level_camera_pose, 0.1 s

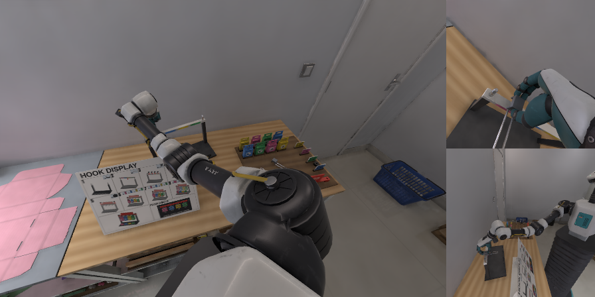R -364 492 616, 1 100 0, -48 1 88, 22, tips 15 28 124, 24 65 126, 6 65 126, -10 43 56, -22 42 51. Base. Head -56 46. Camera 732, 0 72 69, 100 0 0
R409623404501600500452501588022t500500500i500500500m500500500r500500500l500500500 B500500500 E500500

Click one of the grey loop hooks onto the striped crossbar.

R409623404501600500452501588007t501513497i499495498m500493497l501499500
